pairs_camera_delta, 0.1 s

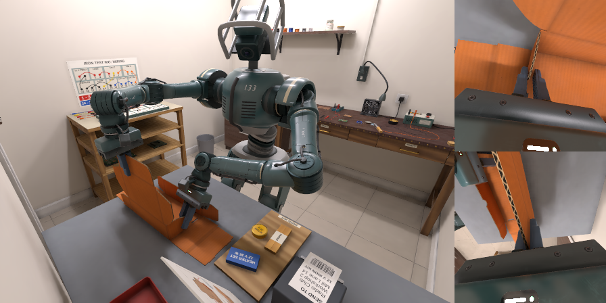R -296 58 673, 5 87 48, -63 40 -66, 2. L -141 229 714, -36 93 1, -74 -29 60, 12. Base. Camera 551, 0 -90 -44

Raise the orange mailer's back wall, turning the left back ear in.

R: position x=-2 y=+5 z=+5 rotation rx=+0.5 ry=+0.3 rz=-0.2 grip=-2 | L: position x=-8 y=-9 z=+0 rotation rx=+1.7 ry=-0.8 rz=-1.9 grip=+16 | base forward=+0 left=+0 turn_left=+0.0
